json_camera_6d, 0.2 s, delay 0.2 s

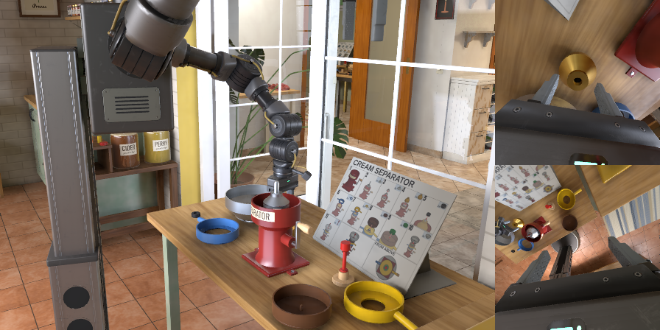R 222 -254 937, 0 96 28, 25 27 -93, 110. L 116 150 1614, 0 96 27, -67 20 -71, 68. Base. Camera 678, 0 -96 -28
{"right": {"position": [0.222, -0.254, 0.937], "rotation": [0.968, -0.069, 0.240, 0.250, 0.267, -0.931], "gripper": 0.110}, "left": {"position": [0.116, 0.150, 1.614], "rotation": [0.742, 0.185, -0.644, -0.670, 0.201, -0.715], "gripper": 0.068}, "base": [0.000, 0.000, 0.000]}

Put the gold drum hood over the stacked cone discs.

{"right": {"position": [0.222, -0.254, 0.937], "rotation": [0.968, -0.069, 0.240, 0.250, 0.267, -0.931], "gripper": 0.110}, "left": {"position": [0.116, 0.167, 1.618], "rotation": [0.742, 0.184, -0.645, -0.671, 0.203, -0.713], "gripper": 0.068}, "base": [0.000, 0.000, 0.000]}
